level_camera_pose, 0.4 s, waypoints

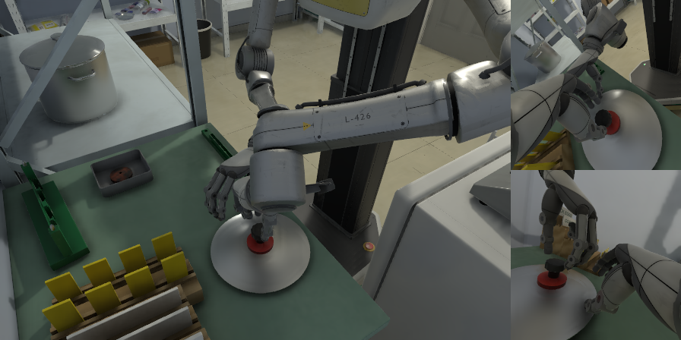R -48 589 529, -16 81 -56, -73 -48 -49, 61, tips 12 13 134, 25 90 136, 6 89 135, -11 90 131. L 6 549 465, 2 100 -1, 39 -2 -92, 47, tips 13 -19 134, 26 -82 136, 6 -82 135, -11 -43 70. Base. Camera 1476, 0 66 75, 100 0 0
R488647382484581444427452451061t500500500i500500500m500500500r500500500 L502637366502600499539498408047t500500500i500500500m500500500r500500500 B500500500

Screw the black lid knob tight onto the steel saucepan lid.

R488648382483581444427451451069t499491500 L501637366501600499590499457047r500500501
